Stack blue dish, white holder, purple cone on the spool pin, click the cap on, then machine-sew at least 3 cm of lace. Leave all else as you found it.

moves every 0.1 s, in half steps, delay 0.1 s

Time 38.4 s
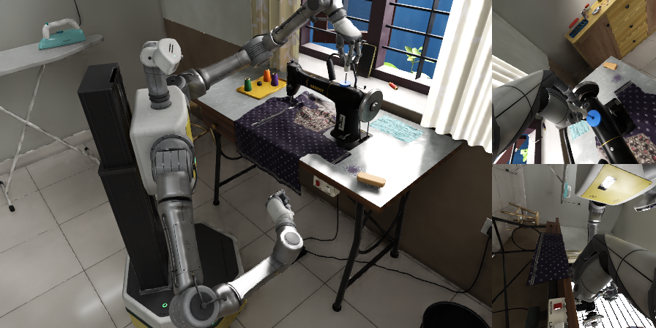C537 R522721492550529582431455557000t522548587i519552635m506547580r489544571e451710383 L587632583509599505440502580010t516465634i525440636m507436635r489453560e504634626

Lt498488496
L496502501t498488497
L496508501t498488497
L498510500t498488497
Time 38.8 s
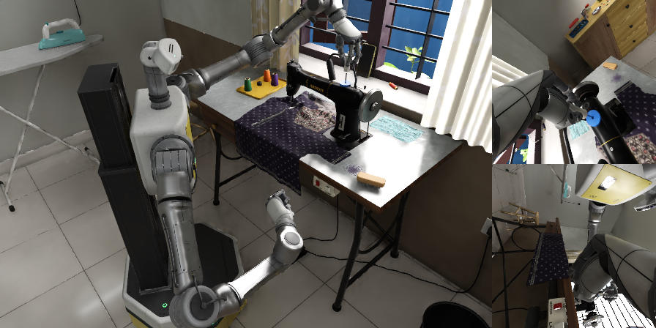C537 R522721492550529582431455557000t522548587i519552635m506547580r489544571e451710383 L587633583509599505440502580010t516465634i525440636m507436635r489453560e504634626

L498510500t498488496
L496510501t498488496
L497508503t498488496
L497508503t498488496
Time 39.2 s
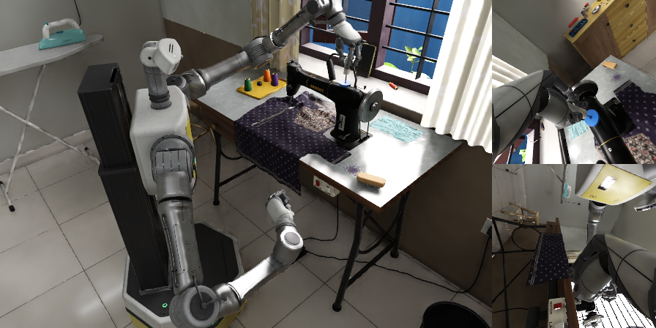C537 R522721492550529582431455557000t522548587i519552635m506547580r489544571e451710383 L587636583509599505440502580010t516465634i525440636m507436635r489453560e504637627

L497508503t498488496
L499508502t498489497
L499508502t498489497
L497510503t498489497
